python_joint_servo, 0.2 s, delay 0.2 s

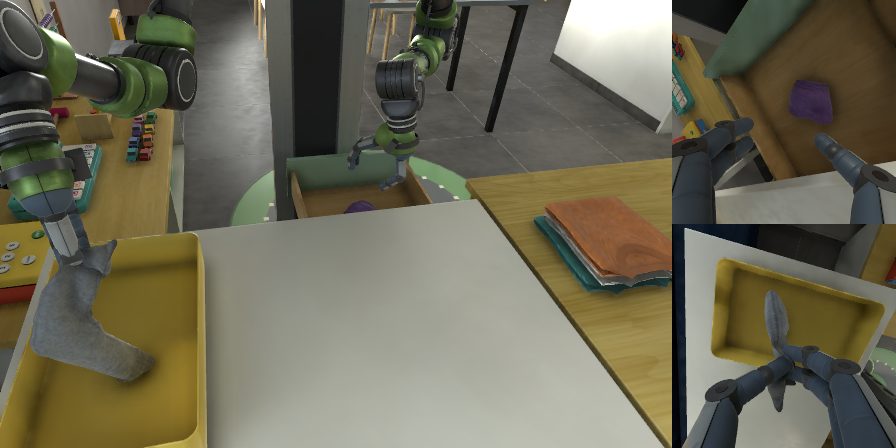R joints 12 37 87 25 -91 146, 709 -304 1016, 0 0 -100, -87 -49 0, 0, tips 0 -3 139, 12 8 144, -12 7 144. L joints -24 -32 133 -14 -99 -97, 237 116 819, -22 -39 -89, 43 78 -45, 66, tips 0 42 145, 12 -41 147, -12 -41 147. Torso joints 621. Base. Camera 1128 -34 1416, -76 7 -64, 5 100 4
right.servo_j([0.211, 0.647, 1.518, 0.442, -1.586, 2.555])
right.gripper.move(0.000)
right.move_thumb(0.000, -0.003, 0.139)
right.move_index(0.012, 0.008, 0.144)
right.move_middle(-0.012, 0.007, 0.144)
left.servo_j([-0.425, -0.567, 2.323, -0.240, -1.720, -1.686])
left.gripper.move(0.066)
left.move_thumb(0.000, 0.042, 0.145)
left.move_index(0.012, -0.041, 0.147)
left.move_middle(-0.012, -0.041, 0.147)
torso.move(0.621)
base.move(0.000, 0.000, 0.000)

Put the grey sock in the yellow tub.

right.servo_j([0.236, 0.445, 1.538, 0.451, -1.423, 2.469])
right.move_thumb(0.000, 0.016, 0.128)
right.move_index(0.012, -0.011, 0.134)
right.move_middle(-0.012, -0.012, 0.134)
